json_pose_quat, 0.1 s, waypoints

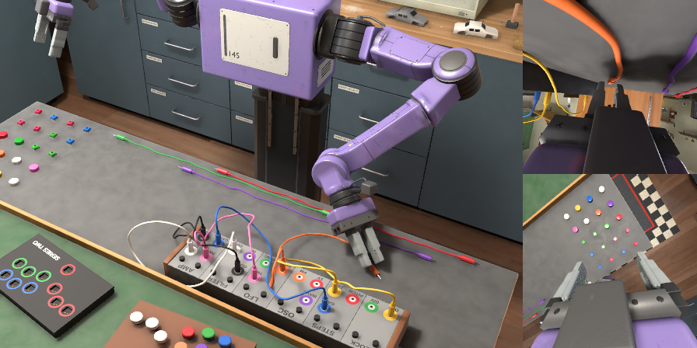R 355 -476 247, 39 -19 -90, -43 -90 0, 94. L 482 473 28, 48 66 -58, -81 59 0, 20. Base. Camera 1394 691 972, -70 -37 -62, -46 89 0
{"right": {"position": [0.355, -0.476, 0.247], "rotation": [0.048, 0.951, -0.217, 0.216], "gripper": 0.094}, "left": {"position": [0.482, 0.473, 0.028], "rotation": [0.410, -0.403, 0.791, 0.210], "gripper": 0.020}, "base": [0.000, 0.000, 0.000]}

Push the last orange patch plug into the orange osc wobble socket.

{"right": {"position": [0.355, -0.476, 0.248], "rotation": [0.043, 0.951, -0.213, 0.218]}, "left": {"position": [0.484, 0.476, 0.018], "rotation": [0.411, -0.403, 0.791, 0.209]}}
